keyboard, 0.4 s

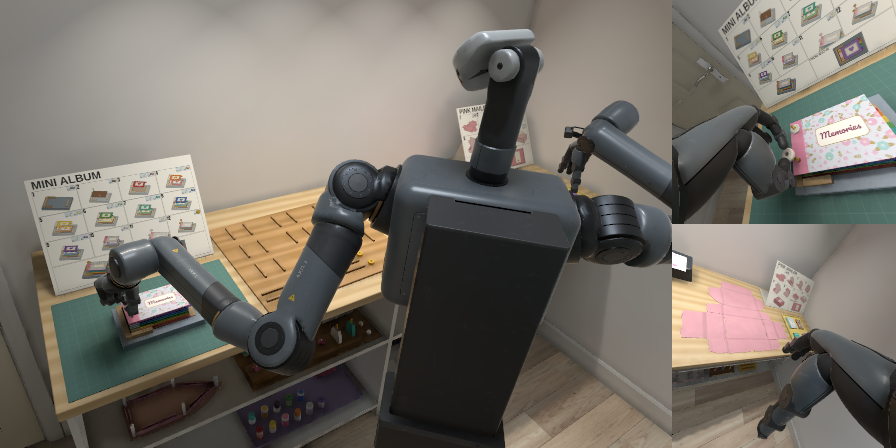R 653 509 1123, 0 100 0, 22 0 98, 96, tips 17 -13 122, 29 106 123, 6 107 125, -18 107 121. L -427 759 813, -1 100 0, 79 0 -62, 5, tips 17 -29 108, 25 -58 109, 6 -44 64, -13 -42 56. Base. Camera 847, 4 52 85, 100 -7 0

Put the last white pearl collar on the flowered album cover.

L> d2 f6 w1 x5
